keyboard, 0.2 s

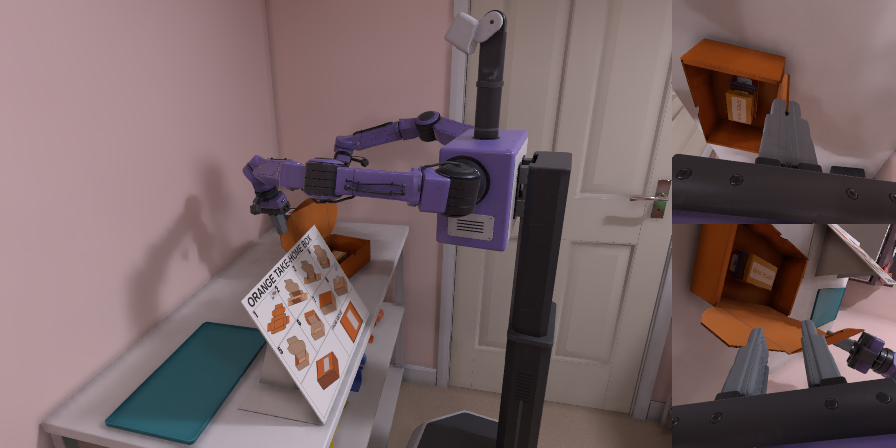R -9 423 1549, -15 61 -78, 19 -75 -63, 34. L -192 475 1281, 21 95 21, -86 8 50, 2. Base. Camera 671, -1 34 94, 100 4 0

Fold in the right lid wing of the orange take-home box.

R> a1 f1 w4 i5 q6 j3 L> x2
